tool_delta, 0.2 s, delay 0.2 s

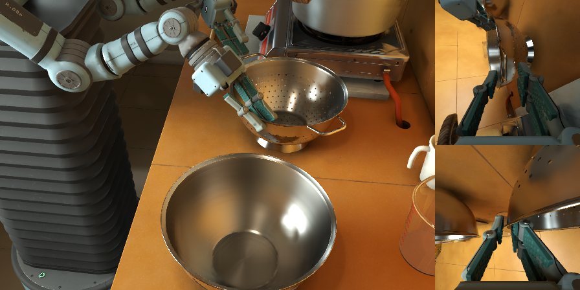R 80 519 634, 66 61 -43, 59 -8 80, 12. L 48 503 893, 45 33 -83, -17 95 28, 32. Camera 638, 0 68 74, 100 0 0

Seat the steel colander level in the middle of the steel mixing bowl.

R501500502501501500489 L498500520
